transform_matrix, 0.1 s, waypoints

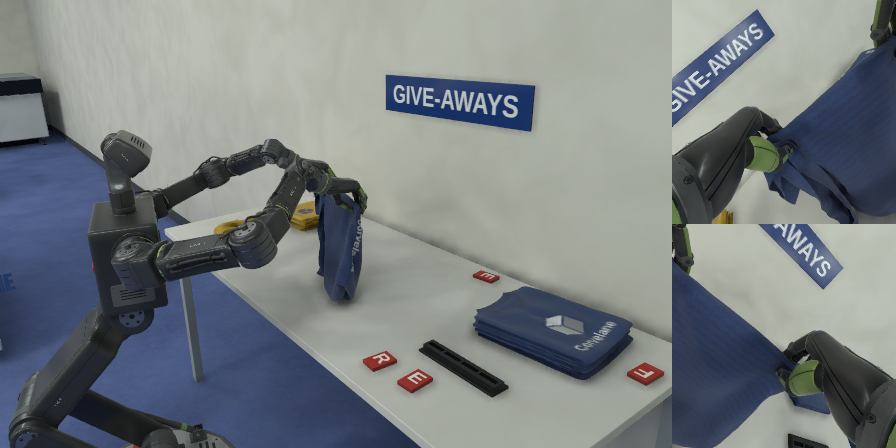R 641 -126 327, 37 7 -92, 91 17 38, 0, tips 19 48 120, 23 63 126, 5 61 125, -13 56 122, -28 56 110. L 639 103 322, 37 -8 -93, -91 16 -38, 0, tips 19 -46 121, 20 -64 127, 5 -60 126, -13 -53 122, -28 -55 109. Base. Camera 104 -1541 828, 30 89 -34, 94 -33 -3
right matrix: -0.180 0.909 0.375 0.641 0.984 0.166 0.068 -0.126 0.000 0.381 -0.925 0.327; gripper: 0.000; thumb: 0.019 0.048 0.120; index: 0.023 0.063 0.126; middle: 0.005 0.061 0.125; ring: -0.013 0.056 0.122; little: -0.028 0.056 0.110
left matrix: -0.178 -0.912 0.369 0.639 -0.984 0.160 -0.079 0.103 0.013 -0.377 -0.926 0.322; gripper: 0.000; thumb: 0.019 -0.046 0.121; index: 0.020 -0.064 0.127; middle: 0.005 -0.060 0.126; ring: -0.013 -0.053 0.122; little: -0.028 -0.055 0.109
base: 0.000 0.000 0.000

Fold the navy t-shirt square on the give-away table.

right matrix: -0.194 0.909 0.369 0.642 0.981 0.179 0.075 -0.128 0.002 0.376 -0.926 0.326; thumb: 0.022 0.078 0.101; index: 0.020 0.035 0.114; middle: 0.005 0.047 0.119; ring: -0.013 0.055 0.121; little: -0.028 0.057 0.110
left matrix: -0.178 -0.912 0.369 0.640 -0.984 0.161 -0.076 0.102 0.010 -0.376 -0.926 0.322; thumb: 0.022 -0.079 0.099; index: 0.020 -0.034 0.113; middle: 0.005 -0.046 0.119; ring: -0.012 -0.053 0.121
base: 0.019 -0.041 0.024
